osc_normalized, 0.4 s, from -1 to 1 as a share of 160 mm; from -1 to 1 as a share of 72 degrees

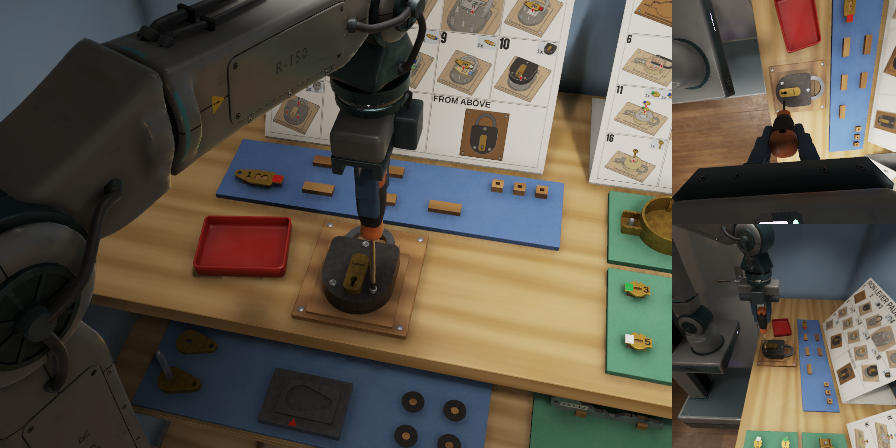R 391 -141 1065, 0 -1 -100, 100 -2 0, 31. Camera -93 -257 1584, 63 21 -75, 25 -97 -6

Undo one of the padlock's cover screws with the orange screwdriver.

[0.014, 0.014, -0.005, 0.001, 0.000, 0.666, 1.00]
